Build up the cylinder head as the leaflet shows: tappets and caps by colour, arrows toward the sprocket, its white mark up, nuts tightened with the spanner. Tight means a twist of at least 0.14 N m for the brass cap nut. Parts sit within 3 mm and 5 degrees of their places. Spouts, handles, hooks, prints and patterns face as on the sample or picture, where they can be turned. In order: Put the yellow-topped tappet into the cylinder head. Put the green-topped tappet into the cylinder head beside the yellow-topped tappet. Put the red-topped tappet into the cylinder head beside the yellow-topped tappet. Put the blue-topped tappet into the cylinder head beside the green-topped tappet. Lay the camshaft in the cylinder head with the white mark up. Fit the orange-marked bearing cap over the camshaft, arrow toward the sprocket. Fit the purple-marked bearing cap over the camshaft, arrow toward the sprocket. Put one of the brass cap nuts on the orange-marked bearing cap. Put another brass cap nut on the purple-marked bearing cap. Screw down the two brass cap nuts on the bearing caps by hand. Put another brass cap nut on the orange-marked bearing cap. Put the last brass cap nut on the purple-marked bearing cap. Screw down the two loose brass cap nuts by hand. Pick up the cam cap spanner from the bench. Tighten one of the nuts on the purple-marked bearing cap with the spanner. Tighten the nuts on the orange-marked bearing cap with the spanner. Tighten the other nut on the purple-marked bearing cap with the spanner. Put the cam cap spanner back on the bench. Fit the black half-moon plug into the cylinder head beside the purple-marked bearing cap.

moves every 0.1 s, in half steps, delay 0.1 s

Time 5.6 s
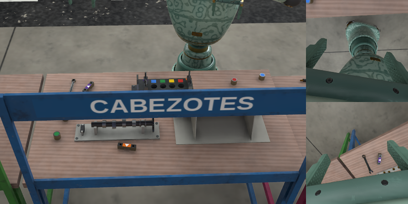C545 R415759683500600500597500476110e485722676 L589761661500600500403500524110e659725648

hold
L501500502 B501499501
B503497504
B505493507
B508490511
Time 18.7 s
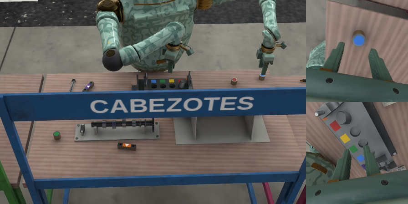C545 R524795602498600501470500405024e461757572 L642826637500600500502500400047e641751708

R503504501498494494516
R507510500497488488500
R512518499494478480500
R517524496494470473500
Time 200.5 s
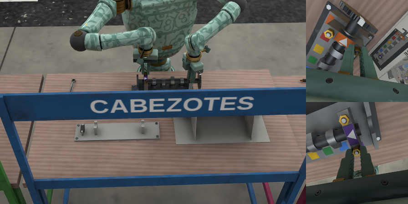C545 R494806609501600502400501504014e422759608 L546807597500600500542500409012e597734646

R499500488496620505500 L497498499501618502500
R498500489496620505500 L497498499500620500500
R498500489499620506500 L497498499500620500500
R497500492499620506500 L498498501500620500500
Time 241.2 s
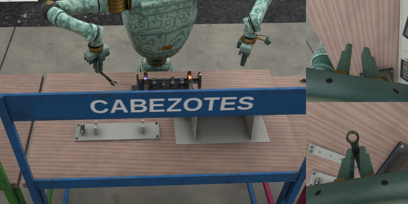C545 R436806611501600501580499560011e382751656 L609797616500600501458500409020e636726682

R383566534499566503500
R390572537501564502500e499520599
R399576536501558502500e506542585
R421576529499546503500e514560568 Le499500498
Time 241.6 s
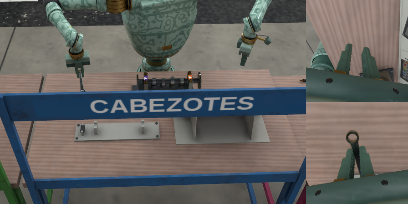C545 R412821618501600501599499517011e380755679 L609797616500600501458500409020e636726682

R443574523499534503500e516562549
R465560516499520503500e515550526
R485544510500510500500e511534512
R495522503e506520506
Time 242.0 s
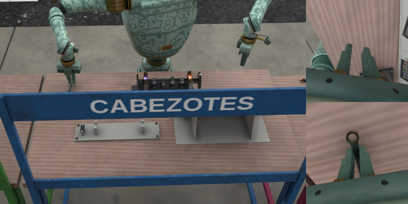C545 R402835622500600501600500495011e383766690 L609797616500600501458500409020e636726682

R498506501e502506503
hold
hold
hold
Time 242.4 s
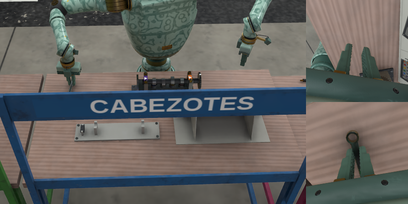C545 R401837622501600501600500494011e383769690 L609797616500600501458501409020e636726682

R500502500
R500506500
R500508500498500501500
R500508500
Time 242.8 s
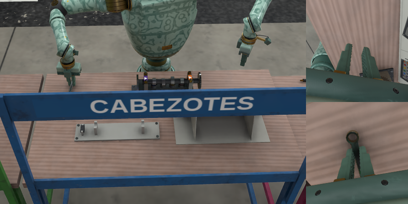C545 R401838622500600501600500494011e383769690 L609797616500600501458501409020e636726682

R501506502
R500506500
R501506502
R500498500500500500500
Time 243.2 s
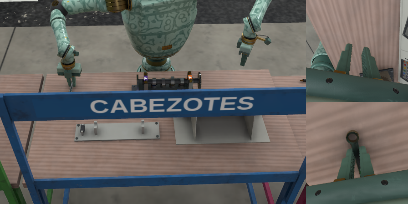C545 R401839622500600500600500494011e384770691 L609797616500600501458500409020e636726682

hold
hold
hold
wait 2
R498500501500500500513
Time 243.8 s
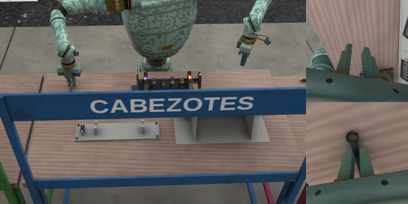C545 R401839622500600500600500494011e384770691 L609797616500600501458501409020e636726682

R499500503
hold
hold
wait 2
R500484500
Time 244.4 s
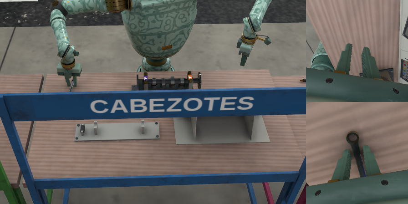C545 R401839622500600500600500494024e384770691 L609797616500600501458501409020e636726682

R501464497502496499500
R506446484502482499500
R509440467500464500506e488474464
R514446450500442500500
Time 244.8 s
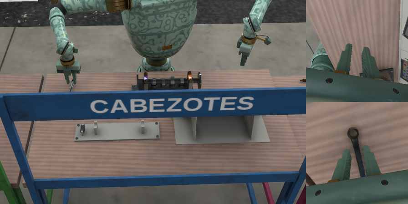C545 R402832621500600501600500500024e383767689 L609797616500600501458501409020e636726682

R520458436500426500500
R520472429499418498500
R522480428499416498500e499476419
R522486428499416498500
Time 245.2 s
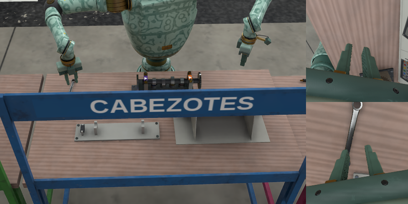C545 R405823608500600501588500548030e380759675 L609797616500600501458501409020e636726682

R522488428499416498500
R522492428499416498500
R522496428499416498500
R521498431497418499500
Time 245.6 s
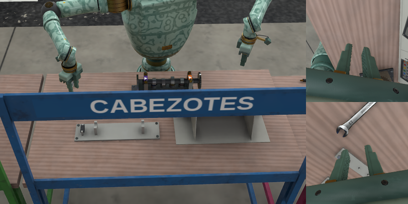C545 R410821593500600501544499590030e382754658 L609797616500600501458501409020e636726682

R521498431497416499500
R522498428499416498500
R520502429500418500500
R520504429497418499500e536484431
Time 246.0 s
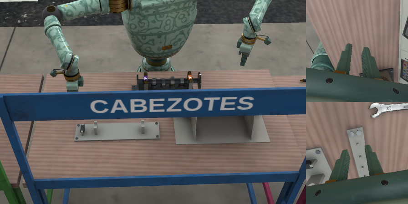C545 R415820578500600501484499599030e387750643 L609797616500600501458501409020e636726682

R521504431497416499500
R520502429497416499500
R521506431499418498500
R520506429499416498500
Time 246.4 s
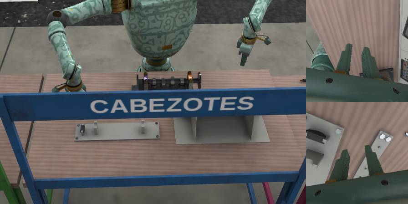C545 R419822563500600500430500572030e396747628 L609797616500600501458501409020e636726682

R520506432500418500500
R520506436497424499500
R518506445497434499500
R511506462498452501500
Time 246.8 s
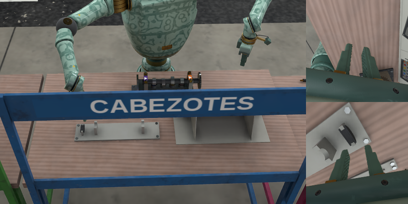C545 R424823548500600501402500520030e409748615 L609797616500600501458501409020e636726682

R507504474498468501500
R502500489499484498500
R501498497
hold
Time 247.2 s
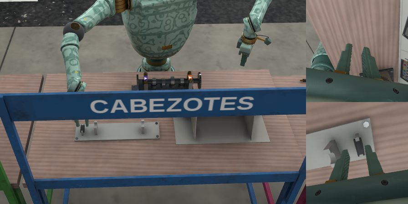C545 R426824542500600500400500495030e416750611 L609797616500600501458501409020e636726682

hold
R496510505
R494520506
R493530507
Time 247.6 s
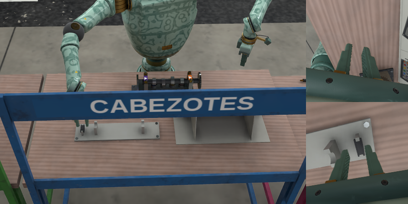C545 R426824542501600500400501494030e416750611 L609797616500600501458501409020e636726682

R496534505498500501500
R498534504
R499526503
R499514503
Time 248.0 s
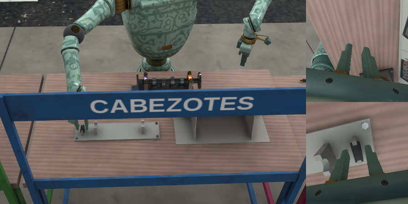C545 R425832543500600500400500494030e416753611 L609797616500600501458501409020e636726682

hold
hold
R500500500500500500470
hold
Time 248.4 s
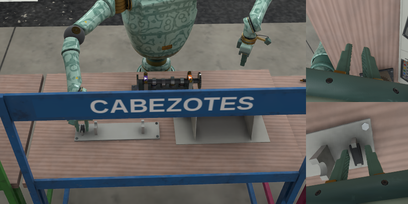C545 R425834543500600500400500494030e416754611 L609797616500600501458501409020e636726682

hold
hold
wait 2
R500482500
R501464502
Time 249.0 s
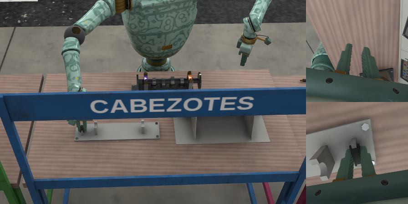C545 R425834543500600500400500494014e416754611 L609797616500600501458501409020e636726682

R504438507e484460508
R513420516
R541418540
R569428564503500501500
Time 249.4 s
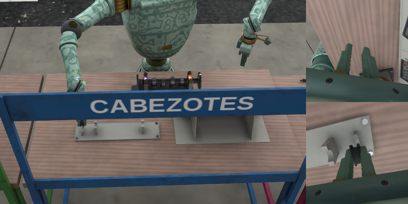C545 R425825544500600499400500494014e413747613 L609797616500600501458501409020e636726682

R585446581
R592462588
R597474592
R598480593
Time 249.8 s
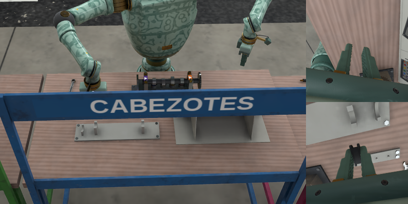C545 R442810559499600499400499494014e405741620 L609797616500600501458501409020e636726682

R598486593
R600490592
R600496592e523486477
R597498592e534488472
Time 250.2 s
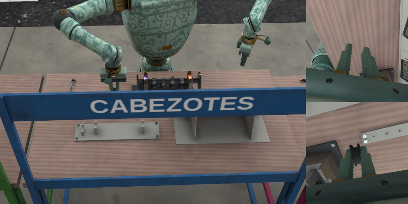C545 R460807576499600499400499495014e405740620 L609797616500600501458501409020e636726682

R589502583500500500500
R575508570
R553512551
R534514533
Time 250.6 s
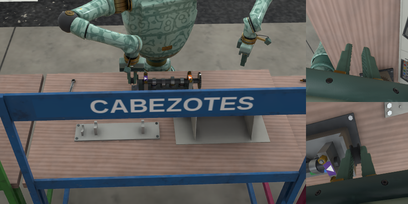C545 R479807594499600499400499494014e413738614 L610797616500600501458501409020e636726682

R516508516
R506502506
R501500502
hold
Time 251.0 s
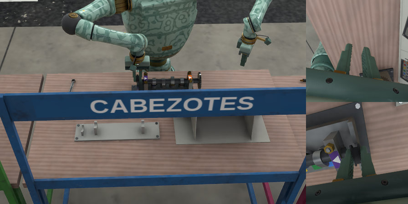C545 R485810600500600499400500495014e416739611 L609797616500600501458501409020e636726682

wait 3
R499506503
R499512506
R498512504
R499510503
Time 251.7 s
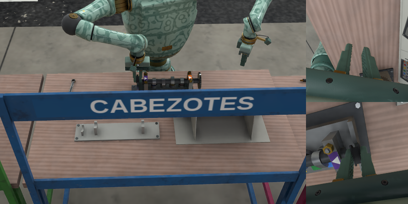C545 R485811600500600499400500494014e416740611 L609797616500600501458501409020e636726682

R500510500
R500510500
R500510500
R498514501
